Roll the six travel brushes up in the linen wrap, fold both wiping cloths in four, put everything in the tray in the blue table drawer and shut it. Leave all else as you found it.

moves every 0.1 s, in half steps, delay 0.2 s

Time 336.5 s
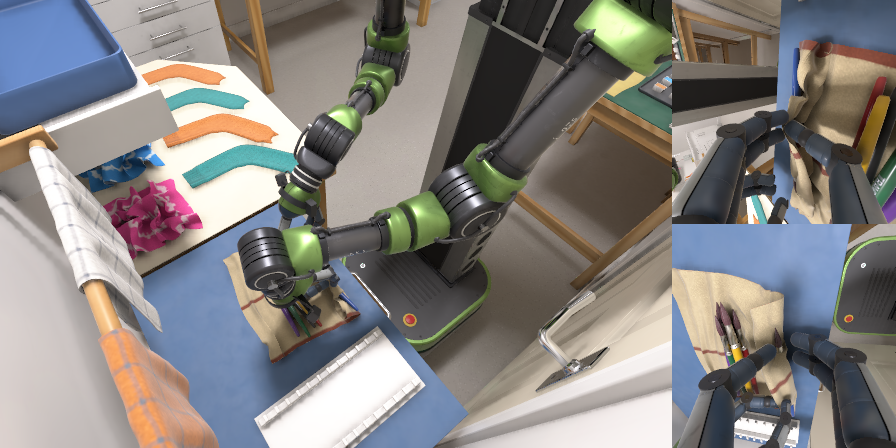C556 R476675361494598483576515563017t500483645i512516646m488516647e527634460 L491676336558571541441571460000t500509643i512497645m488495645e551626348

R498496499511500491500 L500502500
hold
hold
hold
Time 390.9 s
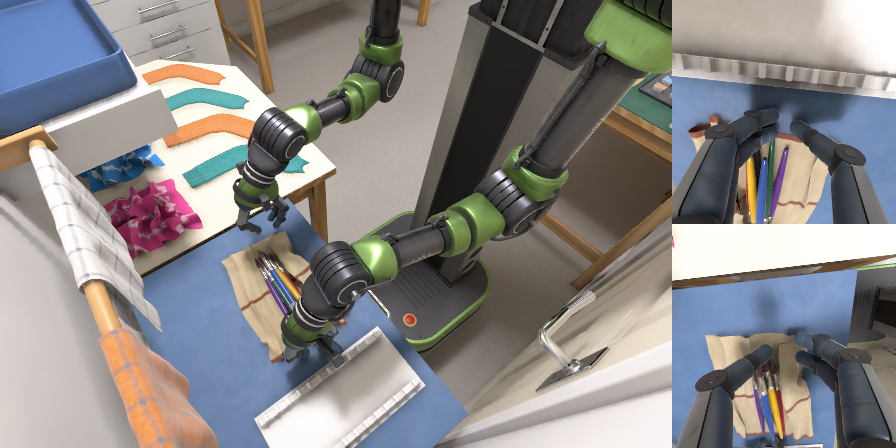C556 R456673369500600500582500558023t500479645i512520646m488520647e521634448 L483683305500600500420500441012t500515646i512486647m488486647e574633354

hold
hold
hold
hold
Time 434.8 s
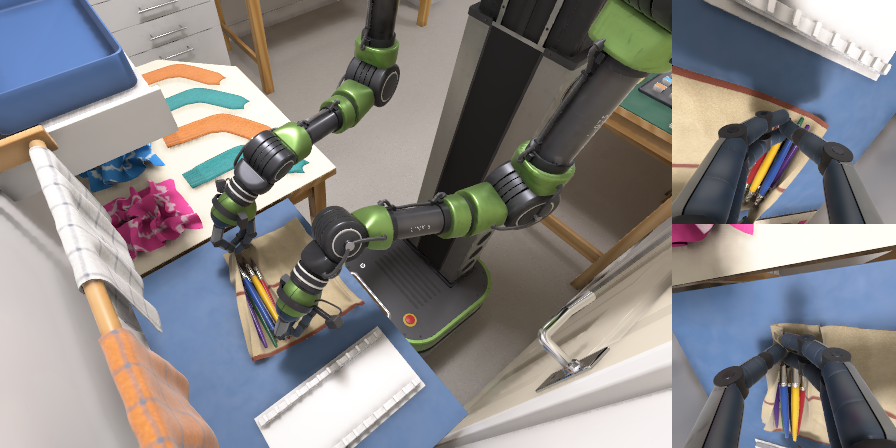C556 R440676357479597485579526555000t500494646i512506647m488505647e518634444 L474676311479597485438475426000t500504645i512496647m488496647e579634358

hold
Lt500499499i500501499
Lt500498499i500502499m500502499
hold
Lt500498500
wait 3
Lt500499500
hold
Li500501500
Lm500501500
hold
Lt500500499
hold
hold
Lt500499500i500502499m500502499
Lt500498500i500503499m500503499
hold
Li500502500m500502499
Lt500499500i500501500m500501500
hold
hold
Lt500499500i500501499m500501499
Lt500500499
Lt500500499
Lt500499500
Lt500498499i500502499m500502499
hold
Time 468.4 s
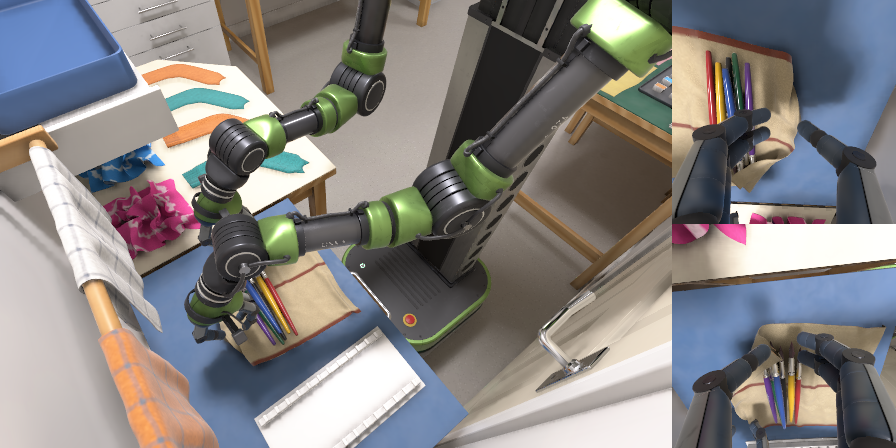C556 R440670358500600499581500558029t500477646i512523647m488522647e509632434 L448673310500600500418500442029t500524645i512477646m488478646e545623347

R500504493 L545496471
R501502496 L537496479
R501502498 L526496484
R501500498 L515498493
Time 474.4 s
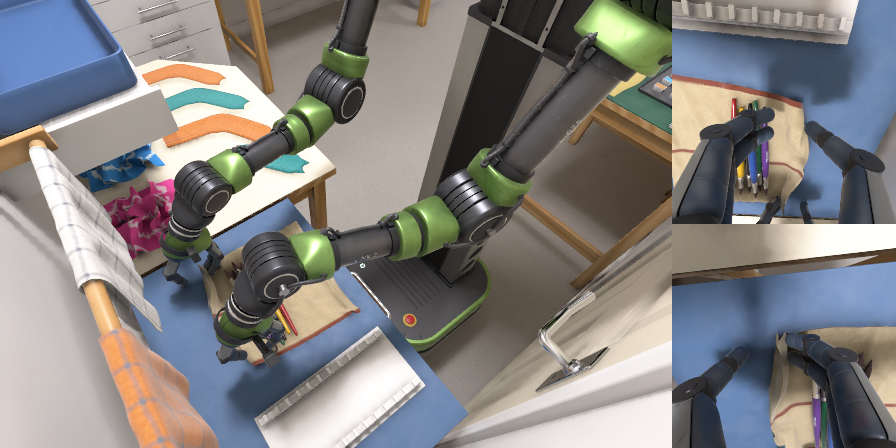C556 R424682346500600500581500558042t500452646i512510647m488510647e496626421 L459672303500600500418500442033t500532645i512482648m488482648e553627346

Li500507499m500507499
hold
hold
hold
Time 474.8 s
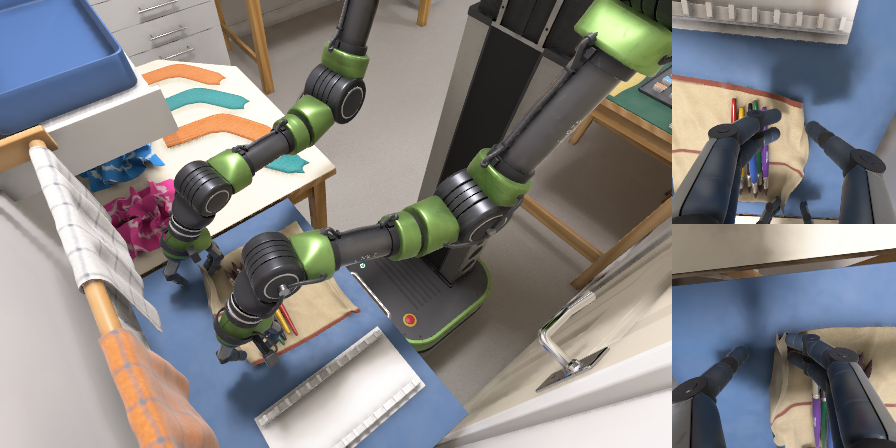C556 R424682346500600500581500558042t500452646i512510647m488510647e496626421 L459672303500600500418500442026t500532645i512490647m488490647e553627346

L500502500501500498500i500501500
L498506499503500495500
L494510498506500492500
L492516497508500489500
L491520496509500487500
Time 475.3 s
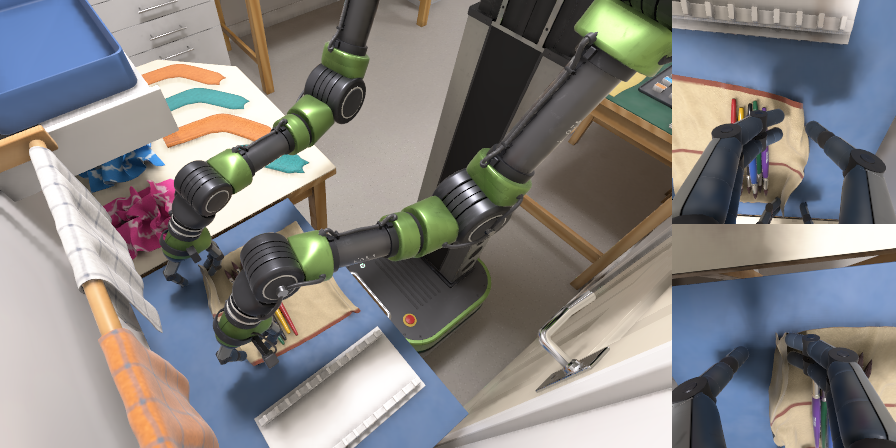C556 R424682346500600500581500558042t500452646i512510647m488510647e496626421 L459673302502600501418502442024t500532645i512492647m488492646e551626345

L491520496508500486500
L492522497509500487500
L494522498508500489500
L497520500
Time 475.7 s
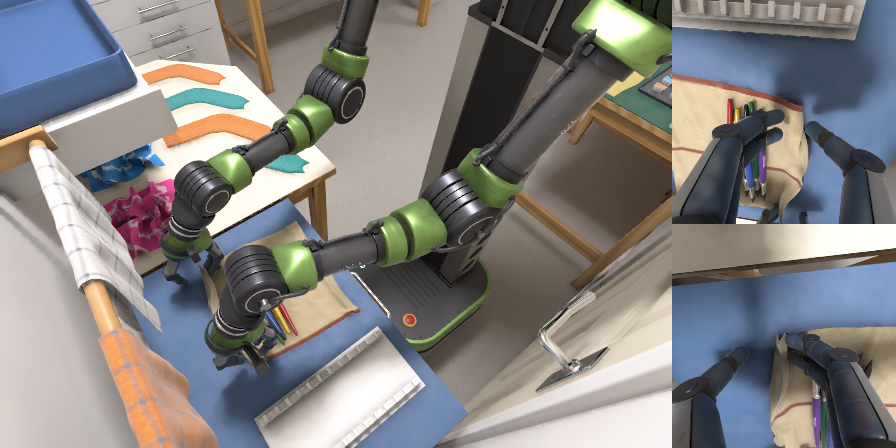C556 R424682346500600500581500558042t500452646i512510647m488510647e496626421 L458676302509599506419511443024t500532645i512492647m488492646e546623343

L500520500
L502516501
L502510501
L502504501
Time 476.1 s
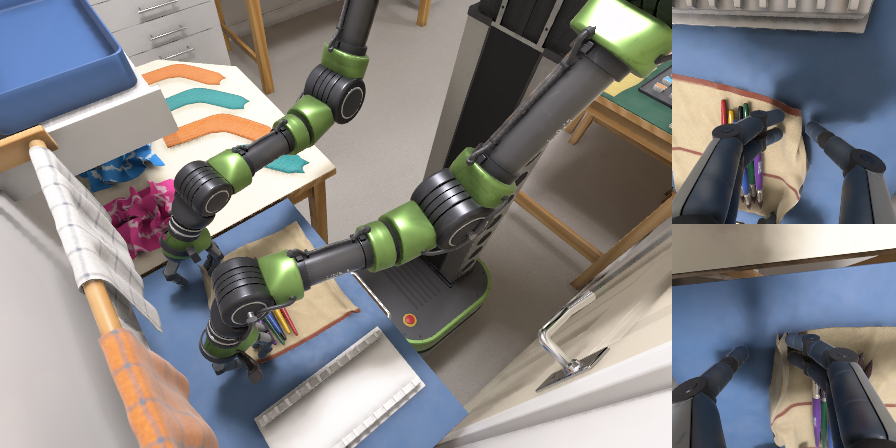C556 R424682346500600500581500558042t500452646i512510647m488510647e496626421 L457680302514598510420517443024t500532645i512492647m488492646e543621341

L502502501
hold
hold
Rt500505500i500495500m500495500 L502500501t500496500i500505500m500505500
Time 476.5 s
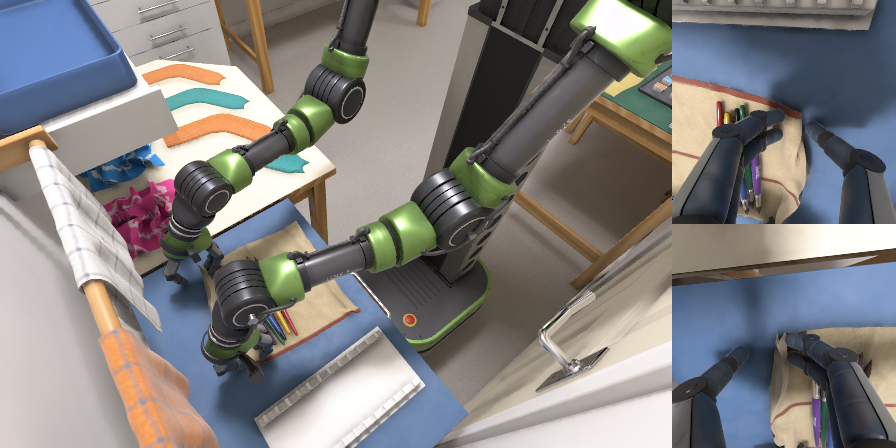C556 R424682346500600500581500558042t500452646i512510647m488510647e496626421 L457682301514599510420517443023t500532645i512492647m488492646e543621341

R502500501 L502502501
Rt500505500i500495500m500494500 Lt500496500i500505500m500505500
Rt500505500i500494500m500494500 Lt500496500i500505500m500505500
Rt500505500i500494500m500494500 Lt500496500
Rt500505500 Lt500496500
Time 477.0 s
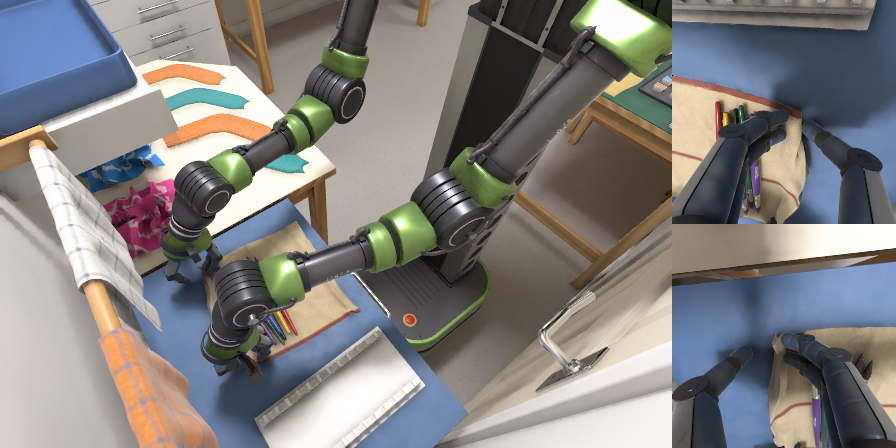C556 R424682346500600500581500558032t500456646i512505647m488505647e496626421 L457682301514599510420517443015t500529645i512497647m488497647e542621341

Rt500505500 Lt500496501
Rt500505500 Lt500496501
Rt500505500 Lt500496500
Rt500505500 Lt500494500
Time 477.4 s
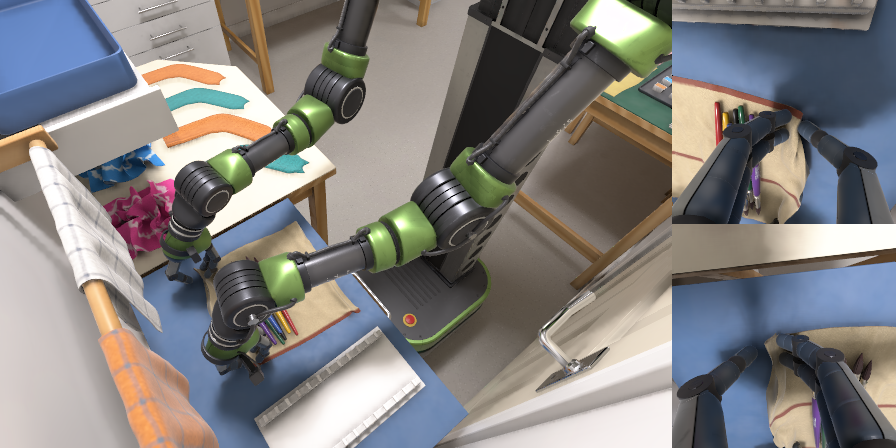C556 R424682346500600500581500558020t500463646i512500647m488500647e496626421 L457682301514599510420517443007t500523646i512500647m488500647e543621341

Rt500505500 Lt500494500
Rt500505500 Lt500495500
Rt500505500 Lt500495500
Rt500505500 Lt500494500
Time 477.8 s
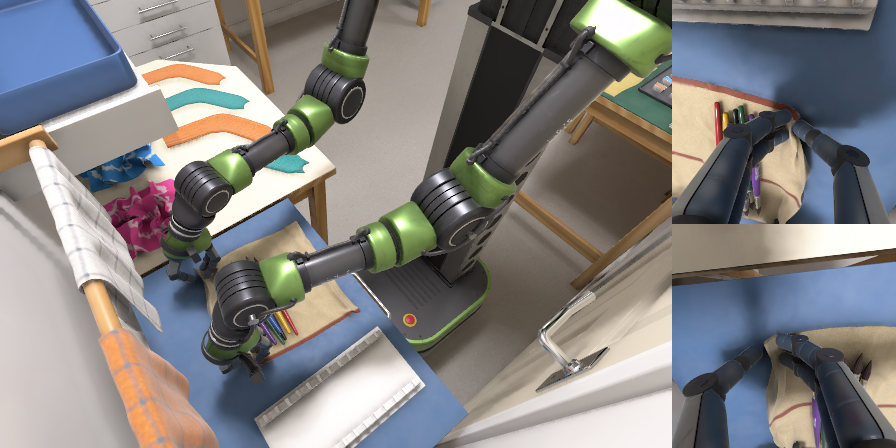C556 R424682346500600500581500558015t500468646i512500647m488500647e497626421 L457682301514599510420517443001t500518646i512500647m488500647e543621341

Rt500505500
Rt500505500 Lt500494500
Rt500505500 Lt500493500
Rt500505500 Lt500493499
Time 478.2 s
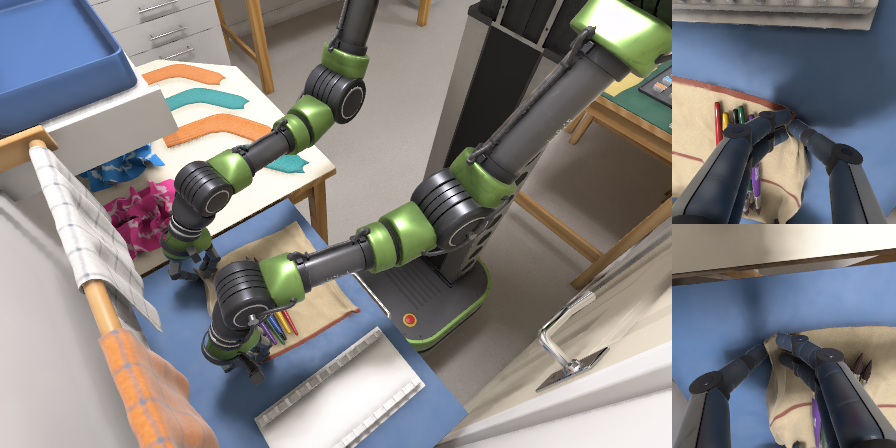C556 R424682346500600500581500558009t500474646i512500647m488500647e497626421 L457682301514599510420517443000t500513646i512499647m488499647e543621341

Rt500505500 Lt500495497i500504498m500504498
Rt500505500 Lt500489495i500509496m500509496
Rt500505500 Lt500483491i500513493m500514493
Rt500505500 Lt500481491i500514493m500514493
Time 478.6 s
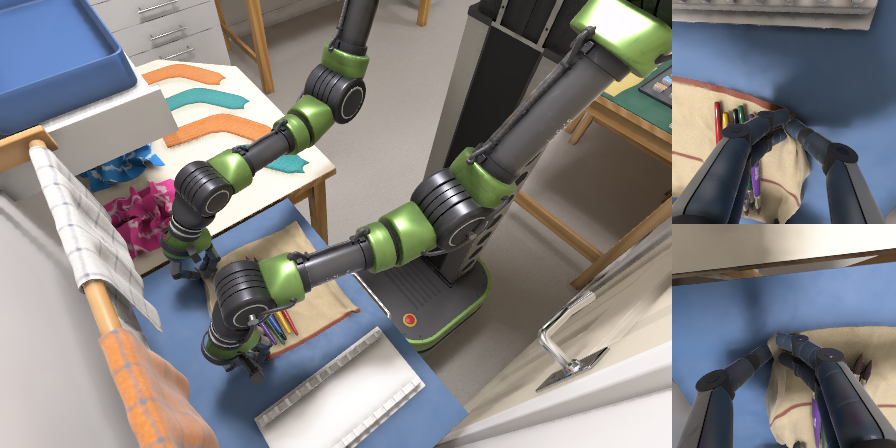C556 R424682346500600500581500558003t500480646i512500647m488500647e497626421 L457682301514599510420517443000t500511646i512498647m488498647e542621341

Rt500505500
Rt500505500
Rt500506500
Rt500506499
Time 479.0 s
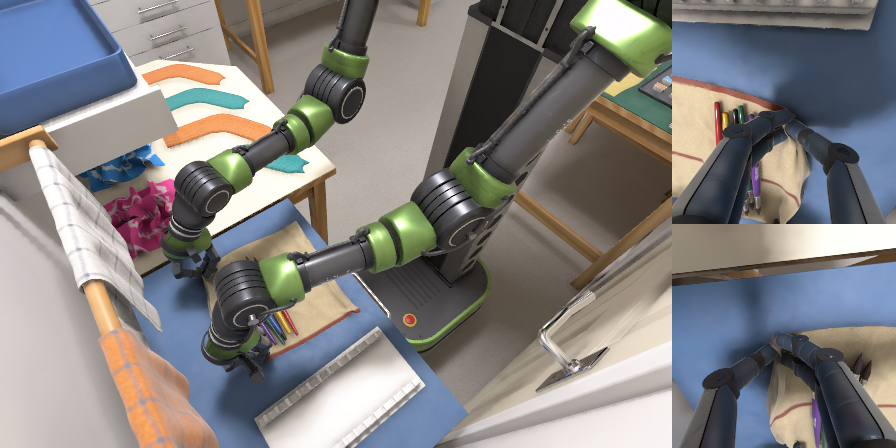C556 R424682346500600500581500558000t500485646i512500647m488500647e497626421 L457682301514599510420517443000t500510646i512499647m488498647e542621341

Rt500507499
Rt500503499i500498499m500499499
Rt500507497i500494497m500495497
Rt500513494i500489495m500490495
Rt500518491i500486493m500486493
hold
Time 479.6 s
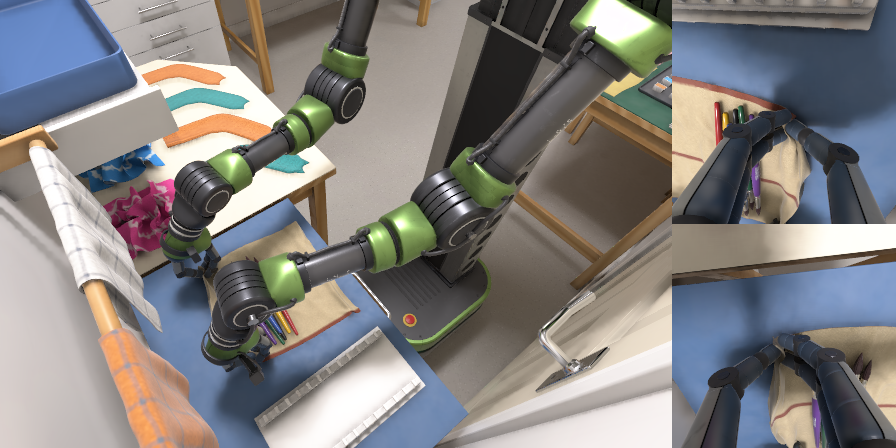C556 R424682346500600500581500558000t500489646i512502647m488501647e497626421 L457682301514599510420517443000t500510646i512499647m488498647e542621341

hold
Ri500486493
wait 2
R502496501501500498500 L502496501
R502492501 L503492502
R500486503502500497500 L504486501
R500482503502500497500 L504482501
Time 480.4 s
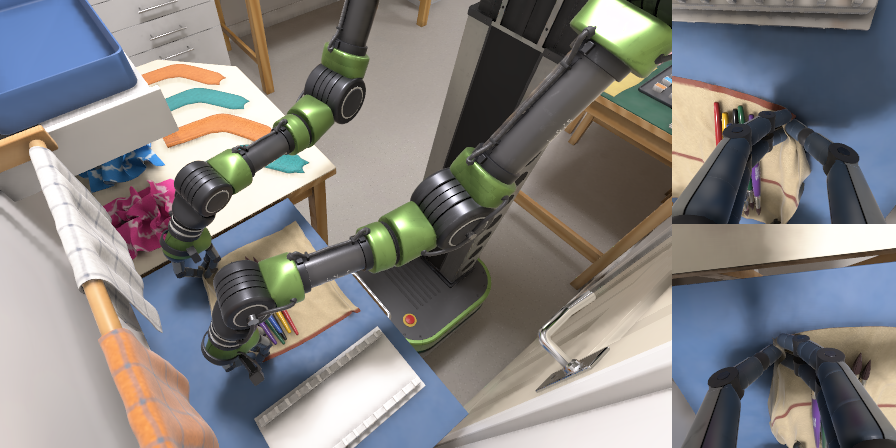C556 R424682346500600500581500558000t500489646i512501647m488500647e496626421 L457682301514599510420517443000t500510646i512499647m488498647e542621341

R502478504503500495500 L506478499
R502478504503500495500 L506476499
R504476505503500495500 L507476500
R505478506503500495500 L508476503
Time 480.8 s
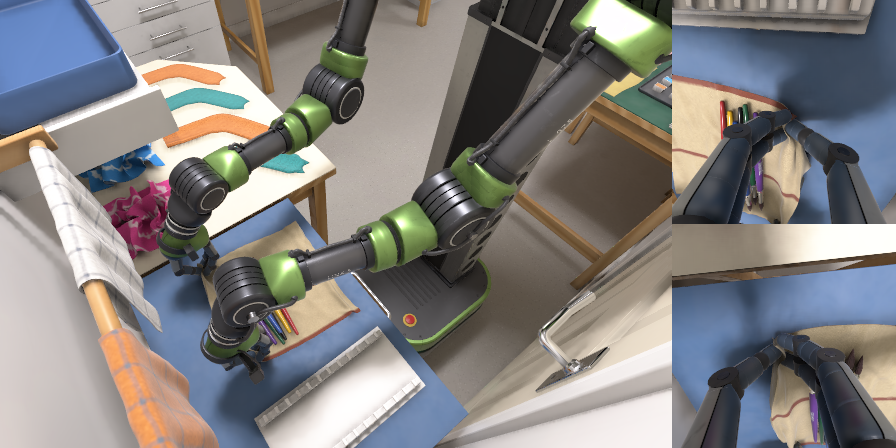C556 R424680346502600501581497558000t500489646i512501647m488500647e495625420 L457679301514599510420517443000t500510646i512499647m488498647e543621341

R507478507503500495500 L509478504
R507478507503500495500 L509478504
R509478509505500496500 L512480504
R511480508505500496500 L512480504
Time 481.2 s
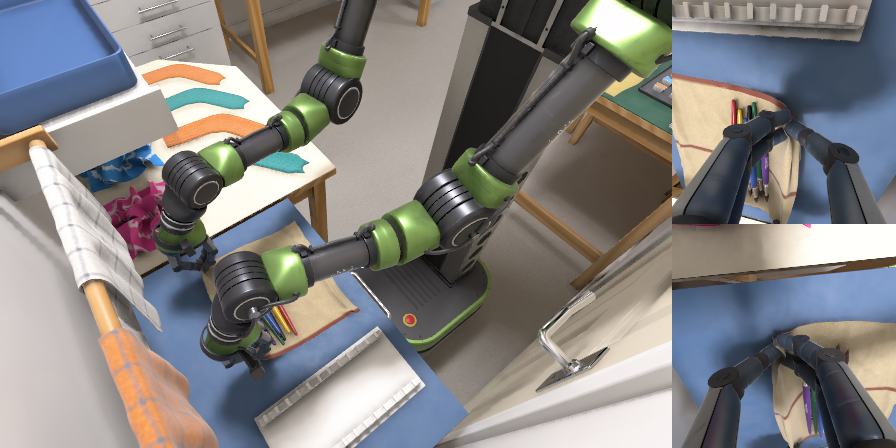C556 R425676347506600503581493558000t500489646i512501647m488500647e495625419 L458675302514599510420517443000t500510646i512499647m488498647e544622341

R511480508503500495500 L514482505
R513482509 L513480506
R512480511502500497500 L513480506
R512482511502500497500 L513480506
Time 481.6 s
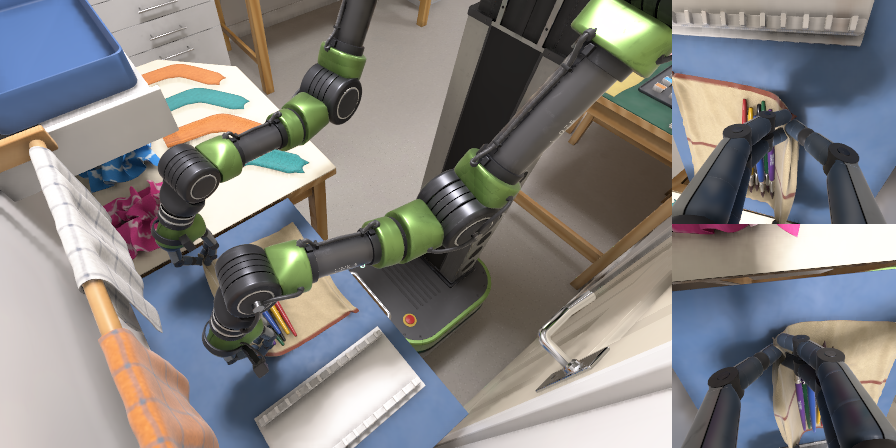C556 R427672349508599506581490558000t500489646i512501647m488500647e494625419 L460672302514599510420517443000t500510646i512499647m488498647e545623342

R512482511503500495500 L513482506
R512482511503500495500 L514482508
R512482511 L514482508
R512482511502500497500 L514482508
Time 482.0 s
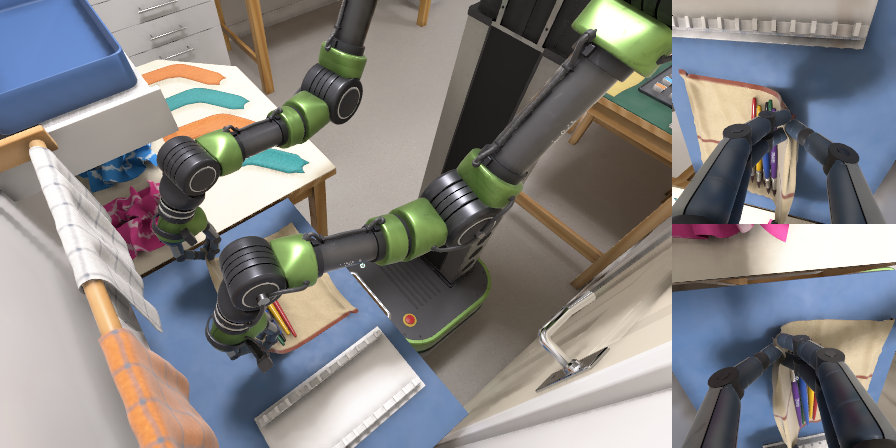C556 R429669350511599508580487558000t500489646i512501647m488500647e495625420 L462668304514599510420517443000t500510646i512499647m488498647e547624343

R513482509502500497500 L513482509
R511484508502500497500 L511482508
R510486507 L510486507
R507490507501500498500 L509490504
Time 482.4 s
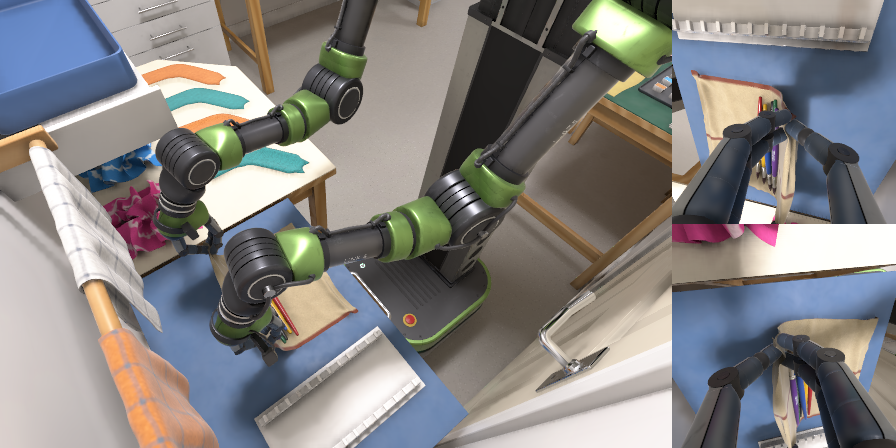C556 R431666352513599509580484558000t500489646i512501647m488500647e495625420 L464666305514599510420517443000t500510646i512499647m488498647e549624344

hold
hold
hold
hold
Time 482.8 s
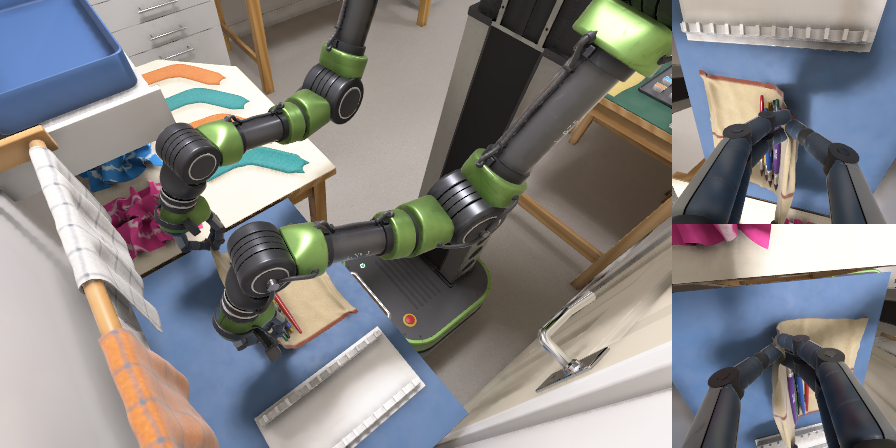C556 R432664353514599510580483558000t500489646i512501647m488500647e495625420 L465664306514599510420517443000t500510646i512499647m488498647e549625344

hold
R502498501
R503498502500500503500 L503498502499498502500
R507498505498500506500 L507500505497498505500
R511500508492500511500 L513502509492500511500
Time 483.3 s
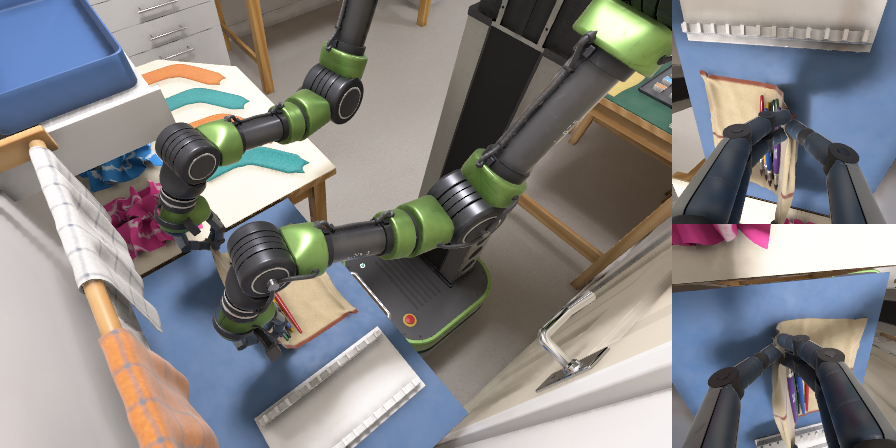C556 R432664353514599510580483558000t500489646i512501647m488500647e495625420 L465664306514599510420517443000t500510646i512499647m488498647e549625344

R516500512488502516500 L519502511488500516500
R521502515487502518500 L522502513487500518500
R523502516486500520500 L522502513486500520500
R520504517486500520500 L521504515486500520500
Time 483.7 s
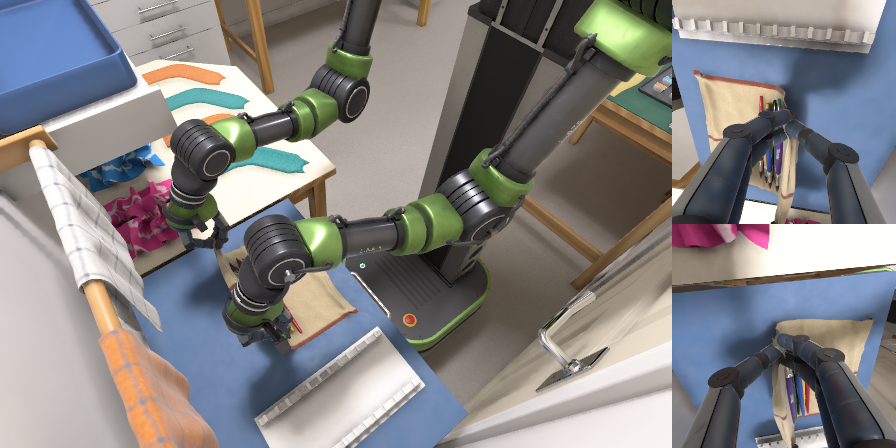C556 R434664354507600505581492558000t500489646i512501647m488500647e499627424 L467664307507600505419508442000t500510646i512499647m488498647e554627347

R520506517486500520500 L521506515486500520500
R520508514486500520500 L520508514486500520500
R520510514487500518500 L521510512487500518500
R520512514487500518500 L521510512487500518500
